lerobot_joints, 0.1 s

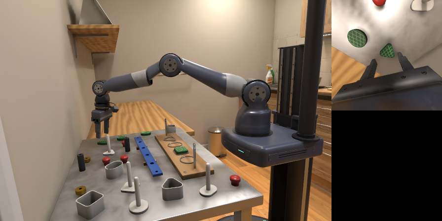R joints 23 74 25 -1 74 7, 699 -276 52, 11 -6 -99, 50 86 0, 61. Torso joints 529. Base. Camera 644 725 342, -26 -95 -20, -96 27 -6
{"j1.pos": 23.1, "j2.pos": 73.5, "j3.pos": 25.5, "j4.pos": -1.0, "j5.pos": 73.9, "j6.pos": 7.3, "grip.pos": 55, "t1.pos": 529.2, "forward.pos": 0.0, "left.pos": 0.0, "turn_left.pos": 0.0}

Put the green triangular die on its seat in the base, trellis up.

{"j1.pos": 23.1, "j2.pos": 74.2, "j3.pos": 26.5, "j4.pos": -1.0, "j5.pos": 72.2, "j6.pos": 7.4, "grip.pos": 55, "t1.pos": 529.2, "forward.pos": -0.1, "left.pos": 0.2, "turn_left.pos": 0.0}
